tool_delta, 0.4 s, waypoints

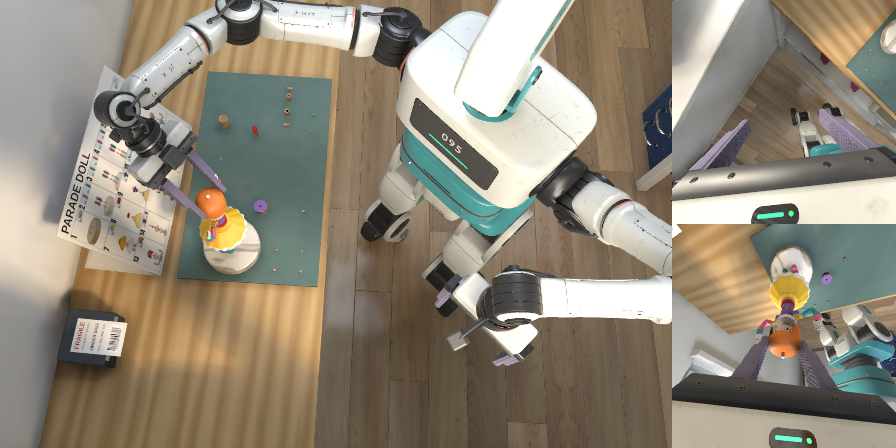R -234 1108 444, 48 82 -31, 54 0 84, 57. L 258 1033 172, 0 100 0, -69 0 73, 128. Base. Camera 1436, 2 94 33, 100 -2 0

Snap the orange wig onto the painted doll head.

R502500502500500500514 L500500500 B500500500
